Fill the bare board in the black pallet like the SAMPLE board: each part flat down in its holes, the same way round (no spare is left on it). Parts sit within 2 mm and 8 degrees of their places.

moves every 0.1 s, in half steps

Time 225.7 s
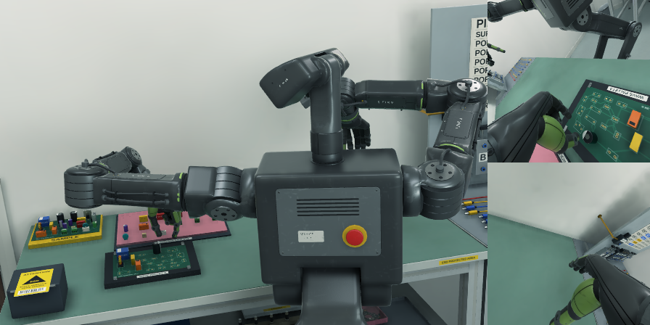C517 R567622649501600501540499592096t515488623i521606624m504606625r487607622l472604602e631579603 L440662630497600503404497529017t515475625i515431626m507456574r490460566l478461560e409603567

B519448499
B518448499
B516454500
B513465500
B508479500
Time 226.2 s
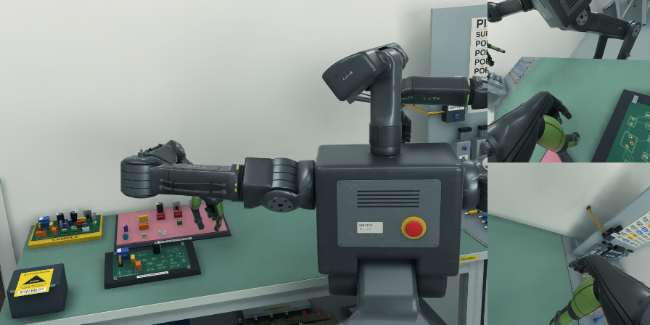C517 R595623655500600500540500591096t515488623i521606624m504606625r487607622l472604602e656579608 L467661636496600503404496529017t515475625i515431626m507456574r490460566l478461560e435603573

hold
hold
hold
hold
hold
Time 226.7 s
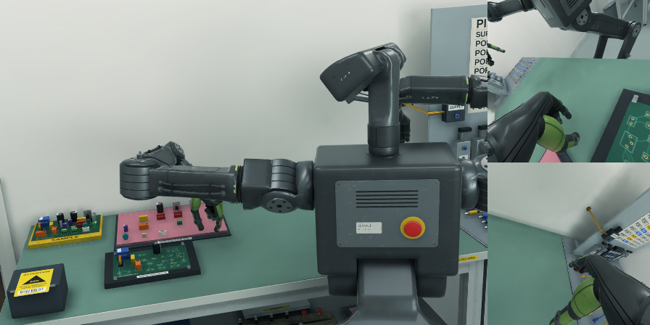C517 R593622654501600501540499592096t515488623i521606624m504606625r487607622l472604602e658579609 L466662635497600503404497529017t515475625i515431626m507456574r490460566l478461560e437603573

hold
hold
hold
hold
hold
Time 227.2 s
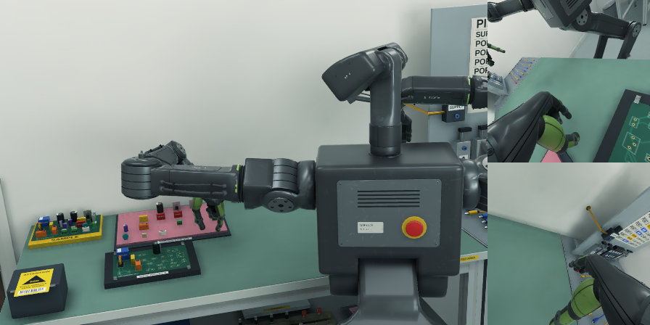C517 R594622655500600500540500591096t515488623i521606624m504606625r487607622l472604602e658579609 L466662636497600503404496529017t515475625i515431626m507456574r490460566l478461560e437603573

L501490504500498500500t500498500i500502500
L498482517500494500500
L488470543500488500500
L480464568499480498500
L472472589499472498500
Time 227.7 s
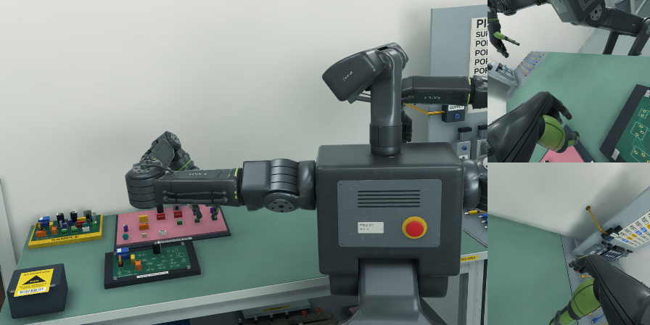C517 R594622655500600500540499591096t515488623i521606624m504606625r487607622l472604602e659579609 L463656647498600502402498518014t516473625i515432626m507456574r490460566l478461560e438611579

L468484603499468498500
L469496608499466498500
L470502606500466500500
L474508595498470501500
L477512580500476500500
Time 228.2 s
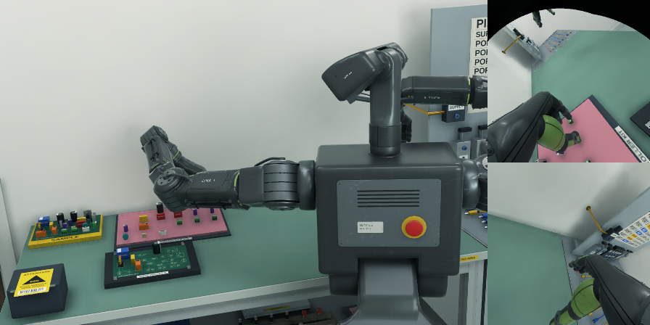C517 R594623655500600500540499591096t515488623i521606624m504606625r487607622l472604602e659579609 L455657674501600499401501488014t516473625i515433626m507456574r490460566l478461560e451623605

L485510551501484502500
L492506525503492503500
L496502508503496503500
hold
hold
hold
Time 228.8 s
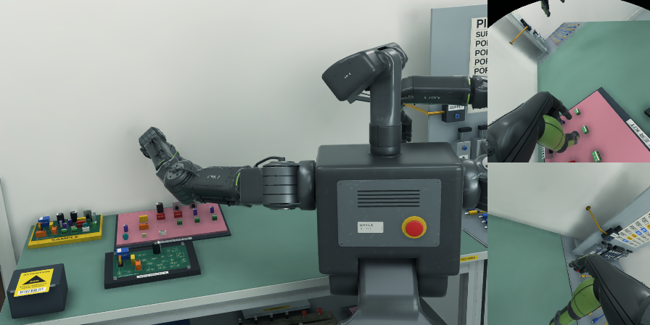C517 R594622655500600500540499591096t515488623i521606624m504606625r487607622l472604602e659579609 L453658680500600500402500482014t516473625i515433626m507456574r490460566l478461560e456621613

L502506496
L502516496
L502522496
L503522495
L502524493
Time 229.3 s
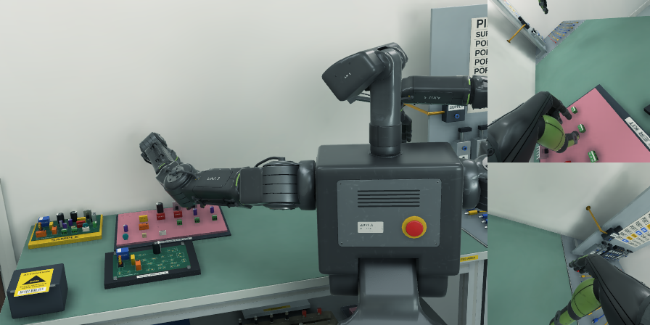C517 R594622655500600500540500591096t515488623i521606624m504606625r487607622l472604602e659579609 L453663680500600500402500482014t516473625i515433626m507456574r490460566l478461560e456623612

L501522494
L502522496
L503520497
L503518497
L502514499
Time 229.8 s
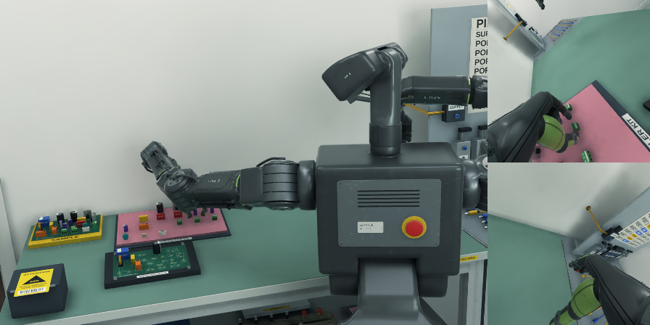C517 R594622655500600500540500591096t515488623i521606624m504606625r487607622l472604602e659579609 L453669679500600500402500482014t516473625i515433626m507456574r490460566l478461560e456626611

L502512496
L502510496
L502506496
L503502497
hold
